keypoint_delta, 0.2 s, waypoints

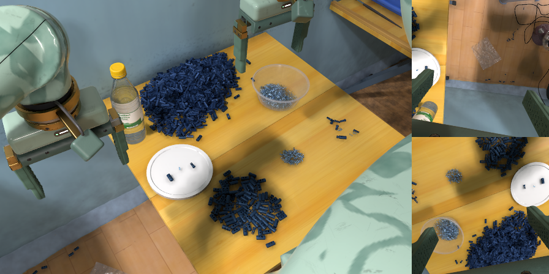R 107 416 548, 0 100 0, -88 0 -47, 110. L -180 429 307, 0 100 0, -88 0 -47, 110. Camera 728, -1 76 65, 100 2 0

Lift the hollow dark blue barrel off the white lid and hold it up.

R500500500 L500500500536499519466499481
